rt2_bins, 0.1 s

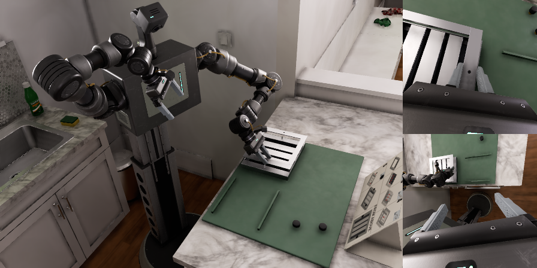R 312 -83 511, 22 38 -90, 53 -82 -22, 110. L 426 288 83, 60 21 -78, 33 -94 0, 32. Base. Camera 1255 -687 1184, -65 48 -59, 65 75 -10

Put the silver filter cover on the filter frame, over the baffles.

0 128 128 128 128 128 128 0 128 126 126 128 128 128 255 128 128 128
